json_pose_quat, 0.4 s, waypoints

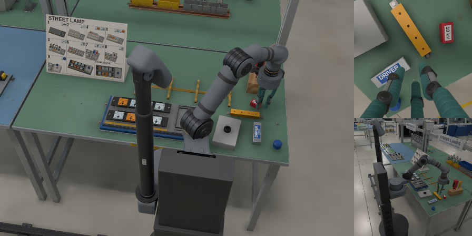R 497 -258 132, -1 0 -100, 99 15 -1, 30. Base. Camera -782 -2 1453, 65 7 -76, 14 -99 3
{"arm": {"position": [0.497, -0.258, 0.132], "rotation": [0.006, -0.652, -0.758, 0.003], "gripper": 0.030}, "base": [0.000, 0.000, 0.000]}

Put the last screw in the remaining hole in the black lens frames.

{"arm": {"position": [0.505, -0.340, 0.116], "rotation": [0.004, -0.449, -0.894, 0.001]}}
